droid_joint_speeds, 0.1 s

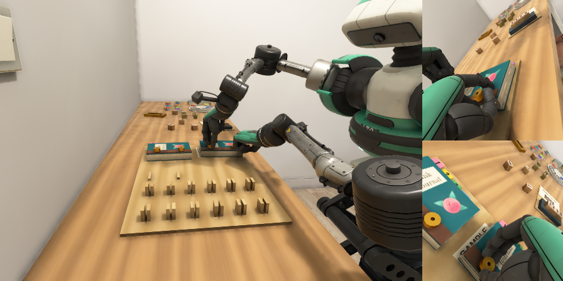R joints 124 41 -113 108 75 -103 136, 528 -219 55, 1 0 -100, 30 -95 0, 13, tips 15 33 125, 24 61 125, 7 61 126, -10 43 56, -22 42 51. L joints 85 22 -89 115 33 -45 46, 423 -181 16, 16 -32 -93, -44 82 -36, 0, tips 33 -78 95, 29 -111 121, 5 -40 64, -10 -37 58, -22 -38 54. Torso joints 148. Base. Camera 626 559 330, -12 -94 -32, -99 11 3

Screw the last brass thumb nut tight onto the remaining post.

[0.00, 0.00, 0.00, 0.00, 0.00, 0.00, 0.00, 1.00, -0.017, -0.080, 0.025, 0.007, 0.035, 0.006, 0.003, 0.046, 0.017, 0.000, 0.000, 0.000, 0.000, 0.000, 0.000, 0.00, 0.00, 0.00, 0.01, 0.00, -0.01, 0.00, 1.00, 0.000, 0.000, 0.000, 0.000, 0.000, 0.000, 0.000, 0.000, 0.000, 0.000, 0.000, 0.000, 0.000, 0.000, 0.000, 0.000, 0.000, 0.000, 0.00]
